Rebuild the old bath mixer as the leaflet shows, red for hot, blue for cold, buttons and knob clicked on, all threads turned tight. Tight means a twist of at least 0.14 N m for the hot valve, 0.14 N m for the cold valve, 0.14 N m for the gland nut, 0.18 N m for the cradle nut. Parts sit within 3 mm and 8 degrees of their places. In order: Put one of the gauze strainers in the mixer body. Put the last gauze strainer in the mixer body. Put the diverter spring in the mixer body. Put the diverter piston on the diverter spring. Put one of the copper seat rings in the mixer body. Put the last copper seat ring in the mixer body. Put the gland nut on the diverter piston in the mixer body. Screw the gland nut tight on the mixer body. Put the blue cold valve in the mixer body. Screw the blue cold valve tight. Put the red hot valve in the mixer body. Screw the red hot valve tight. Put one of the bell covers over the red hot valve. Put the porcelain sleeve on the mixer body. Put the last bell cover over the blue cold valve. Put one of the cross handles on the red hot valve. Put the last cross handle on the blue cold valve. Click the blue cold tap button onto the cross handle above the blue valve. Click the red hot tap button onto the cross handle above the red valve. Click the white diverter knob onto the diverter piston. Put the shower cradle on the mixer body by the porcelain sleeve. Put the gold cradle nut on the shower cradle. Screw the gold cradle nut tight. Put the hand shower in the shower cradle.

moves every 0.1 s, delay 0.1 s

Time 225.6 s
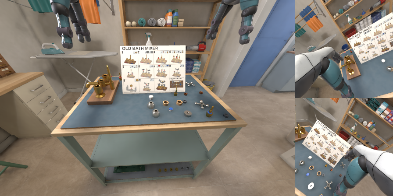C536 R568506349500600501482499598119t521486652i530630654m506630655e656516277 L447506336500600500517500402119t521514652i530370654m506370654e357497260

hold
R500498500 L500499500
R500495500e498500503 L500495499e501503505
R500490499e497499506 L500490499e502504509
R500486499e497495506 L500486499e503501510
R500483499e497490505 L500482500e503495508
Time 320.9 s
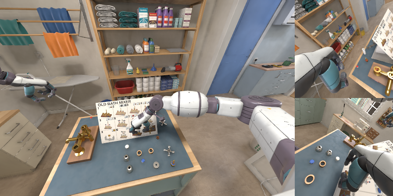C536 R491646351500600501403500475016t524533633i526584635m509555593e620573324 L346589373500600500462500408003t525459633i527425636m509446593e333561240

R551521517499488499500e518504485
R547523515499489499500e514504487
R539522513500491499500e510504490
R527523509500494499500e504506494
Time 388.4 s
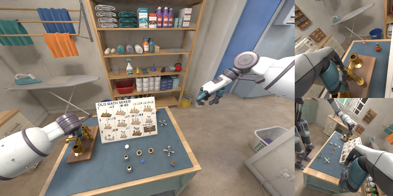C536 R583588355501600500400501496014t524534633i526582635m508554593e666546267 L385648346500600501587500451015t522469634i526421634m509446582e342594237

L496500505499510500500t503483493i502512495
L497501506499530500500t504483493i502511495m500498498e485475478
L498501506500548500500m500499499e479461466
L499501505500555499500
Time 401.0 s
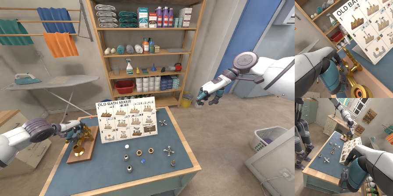C536 R583589355501600500400501496014t524534633i526582635m508554593e667546267 L385648347500600501494501400016t522467634i527419635m509444578e332574219

L501500501499495500500
L500500501500482500500t501501499
L500500502500468500500t501501499i500499500
L500500502500456501500t501504500i500496500
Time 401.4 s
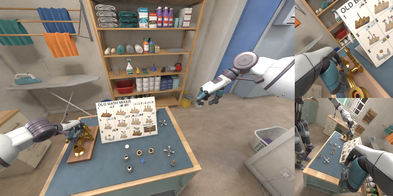C536 R583589355501600500400501496014t524534633i526582635m508554593e667546267 L385648347501600500511500401019t521470634i527417635m509444578e333576220

L500500503500449501500t503499499i499500501m499502514
L499499503500446502500t503498499i499500500e520541539
L498500503499447502500t503493498i499505499m500501511
L498500504499462502500t502487495i501509496m500499500
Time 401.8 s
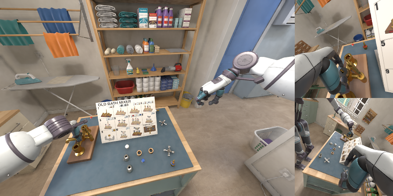C536 R583589355501600500400501496014t524534633i526582635m508554593e666546267 L385648347502600501572499430021t523472635i526416635m508446591e338588229

L497500504498480502500t502480492i502515494m500500496
Lt503479492i503513494
Lt503479492i502511495m500500496
Li502511495m500500496
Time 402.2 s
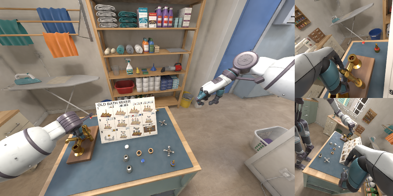C536 R583589355501600500400501496014t524534633i526582635m508554593e666546267 L385648347501600500587499451017t523471634i527422633m508446588e343597237

hold
Lm500500496
L494501503500509500500m500500496
L495501503500530500500
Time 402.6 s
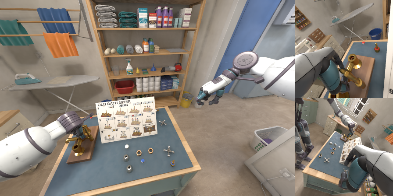C536 R583589355501600500400501496014t524534633i526582635m508554593e666546267 L385648347500600500587500450016t524470635i526421634m508446583e343597238

L496501503500547500500t501481492m500499497e476460463
L496501502500555499500
L496501501500554498500
L496501500500549498500
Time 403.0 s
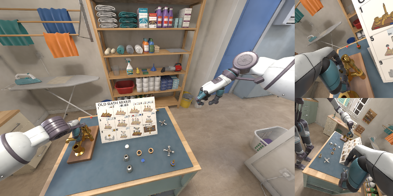C536 R583589355501600500400501496014t524534633i526582635m508554593e666546267 L386648348499600499540500408017t526470635i526420634m508445579e336585227

L496500500501539498500
L496500500501524498500
L496500500501511499500
L496500500500503499500
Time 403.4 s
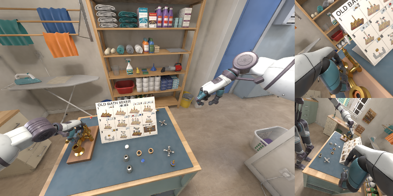C536 R583589355501600500400501496014t524534633i526582635m508554593e666546267 L386648347500600500494500400016t526469635i526419634m508445579e332575219

hold
hold
L495501500500499500500t499489496i501509497
L495501500500498500500t500498499i500502499
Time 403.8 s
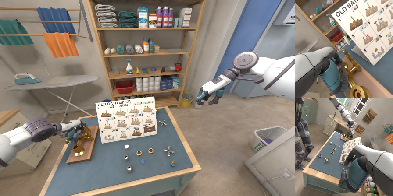C536 R583589355501600500400501496014t524534633i526582635m508554593e666546267 L386648347500600500493500400016t526469634i526419634m508445579e332575219

L495501500499497500500t500501500i500499500
L496501500499495500500
L496501500500483500500t499501500
L497501500500468500500t499501500i500499500
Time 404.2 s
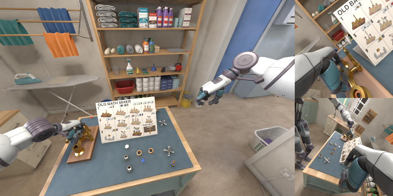C536 R583589355501600500400501496014t524534633i526582635m508554593e667546267 L385648347500600500499500400018t527470635i526418634m508445579e333575219

L498500501500456500500t499504500i500497500e509524518
L499500502500449501500t498496498i499500500m500501514
L500499502500446502500t499487495i501508498m500501511
L500500501499447502500t501479492i502515495m500500505
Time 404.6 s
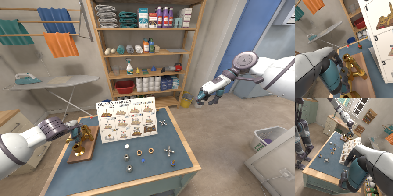C536 R583589355501600500400501496014t524534633i526582635m508554593e667546267 L385648347502600500558499418020t524472635i526416634m508446586e336584225

L498499503499462502500t503478491i503515494m500500496e519529535
L497499504499481502500
L497499504499494502500t505479492m500500496
L497499505499498501500m500500496
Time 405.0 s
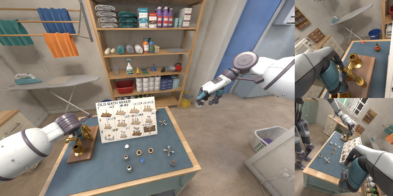C536 R583589355501600500400501496014t524534633i526582635m508554593e666546267 L385648346501600501587500450015t521470634i527422634m508446585e342595236

hold
Lm500500496
hold
L496500506499509500500t504482492i501511495m500499498
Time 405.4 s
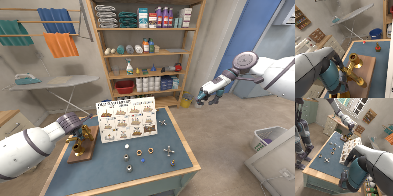C536 R583589355501600500400501496014t524534633i526582635m508554593e666546267 L385648346500600501587500451015t521469635i527421634m508446581e343596237

L497500506499530500500i501510495m500498499
L497500506499547499500t505482492m500498499
L498500505500555499500
L499500504500554498500
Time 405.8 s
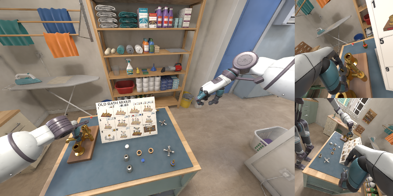C536 R583589355501600500400501496014t524534633i526582635m508554593e666546267 L385648347499600499557500418016t521469634i526420634m508444579e338589230

L500500503501549498500
L501499502501539498500t503482492i503514494
L501499501501524498500e495484494
L501499501500511498500
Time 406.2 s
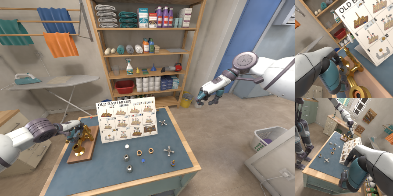C536 R583589355501600500400501496014t524534633i526582635m508554593e667546267 L385648347499600500498500400016t523468634i526419634m508444579e333576219

hold
Lt502483493
hold
hold
